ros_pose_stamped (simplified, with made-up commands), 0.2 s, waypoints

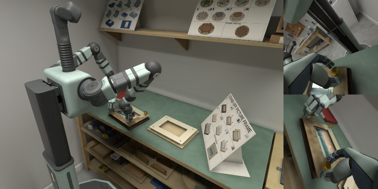R 348 -131 931, 1 0 -100, 91 41 1, 36, tips 13 15 104, 20 64 105, 5 64 105, -8 34 55. L 365 84 933, 0 1 -100, 81 59 1, 36, tips 13 -15 104, 20 -63 105, 5 -64 105, -9 -34 55. Base. Camera -343 -886 1617, 66 61 -43, 68 -74 -1
right_pose: {position: {x: 0.3477, y: -0.1313, z: 0.9312}, orientation: {x: 0.543, y: 0.840, z: 0.003, w: 0.002}}
right_gripper: {position: 0.0363}
right_thumb: {thumb_x: 0.0131, thumb_y: 0.0147, thumb_z: 0.1042}
right_index: {index_x: 0.0202, index_y: 0.0636, index_z: 0.1052}
right_middle: {middle_x: 0.0055, middle_y: 0.0635, middle_z: 0.1050}
right_ring: {ring_x: -0.0082, ring_y: 0.0339, ring_z: 0.0554}
left_pose: {position: {x: 0.3655, y: 0.0838, z: 0.9325}, orientation: {x: -0.451, y: -0.892, z: -0.006, w: 0.001}}
left_gripper: {position: 0.0358}
left_thumb: {thumb_x: 0.0126, thumb_y: -0.0153, thumb_z: 0.1042}
left_index: {index_x: 0.0196, index_y: -0.0635, index_z: 0.1054}
left_middle: {middle_x: 0.0054, middle_y: -0.0640, middle_z: 0.1050}
left_ring: {ring_x: -0.0088, ring_y: -0.0339, ring_z: 0.0551}
base: {forward: 0.0000, left: 0.0000, turn_left: 0.000}

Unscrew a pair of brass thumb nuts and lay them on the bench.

right_pose: {position: {x: 0.3480, y: -0.1313, z: 0.9311}, orientation: {x: 0.542, y: 0.840, z: 0.002, w: 0.002}}
right_gripper: {position: 0.0268}
right_thumb: {thumb_x: 0.0121, thumb_y: 0.0196, thumb_z: 0.1042}
right_index: {index_x: 0.0202, index_y: 0.0587, index_z: 0.1053}
right_middle: {middle_x: 0.0055, middle_y: 0.0586, middle_z: 0.1050}
right_ring: {ring_x: -0.0082, ring_y: 0.0339, ring_z: 0.0555}
left_pose: {position: {x: 0.3657, y: 0.0844, z: 0.9319}, orientation: {x: -0.450, y: -0.893, z: -0.006, w: 0.001}}
left_gripper: {position: 0.0259}
left_thumb: {thumb_x: 0.0126, thumb_y: -0.0202, thumb_z: 0.1042}
left_index: {index_x: 0.0196, index_y: -0.0583, index_z: 0.1054}
left_middle: {middle_x: 0.0054, middle_y: -0.0583, middle_z: 0.1050}
left_ring: {ring_x: -0.0088, ring_y: -0.0336, ring_z: 0.0545}
base: {forward: 0.0000, left: -0.0001, turn_left: 0.000}
